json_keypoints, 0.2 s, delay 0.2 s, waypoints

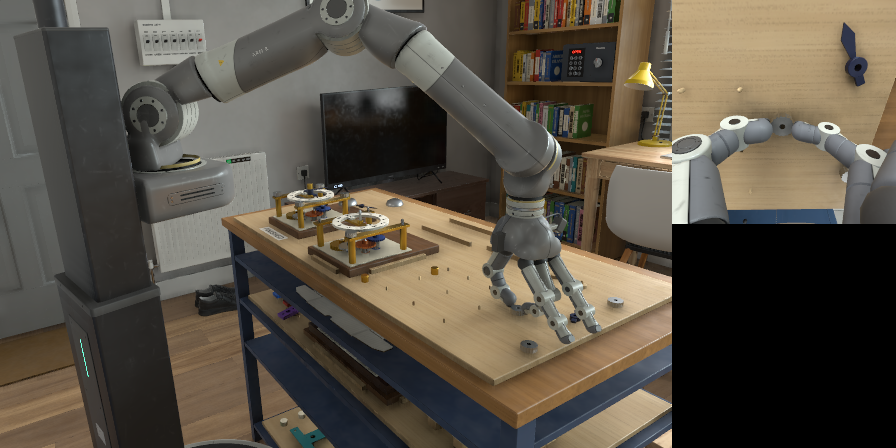R 418 -570 25, 0 0 -100, -25 -97 0, 19, tips 0 -24 158, 30 125 157, 0 18 160, -30 125 157. Base. Camera -375 -1000 461, 63 72 -30, 74 -67 -5
{"arm": {"points": [417.6, -569.6, 144.7, 422.6, -550.9, 24.6, 412.8, -588.9, 24.7], "thumb": [0.0, -24.4, 158.2], "index": [30.3, 124.5, 156.9], "middle": [0.0, 18.2, 159.8], "ring": [-30.3, 124.6, 157.1]}, "base": [0.0, 0.0, 0.000]}

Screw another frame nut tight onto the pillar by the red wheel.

{"arm": {"points": [417.4, -570.1, 143.9, 420.3, -558.9, 23.9, 414.6, -581.2, 23.9], "thumb": [0.0, -19.5, 155.8], "index": [30.3, 119.5, 161.9], "middle": [0.0, 9.4, 156.6], "ring": [-30.3, 121.6, 160.2]}}
